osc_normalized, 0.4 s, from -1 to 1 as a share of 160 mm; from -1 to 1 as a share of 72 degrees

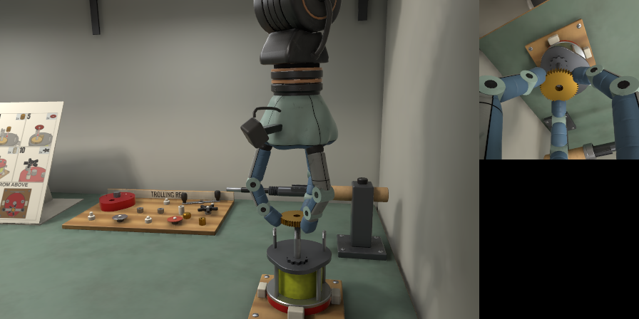R 415 -210 141, 1 0 -100, 62 79 1, 33, tips 0 -24 146, 21 12 146, -22 12 146. Base. Camera -31 -373 309, 86 47 -20, 47 -88 -3

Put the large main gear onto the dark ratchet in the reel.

[0.001, -0.002, -0.061, 0.000, 0.000, 0.000, 0.74, 0.000, 0.000, 0.000, 0.000, 0.000, 0.000, 0.000, 0.000, 0.000, 0.000, 0.000, 0.000]
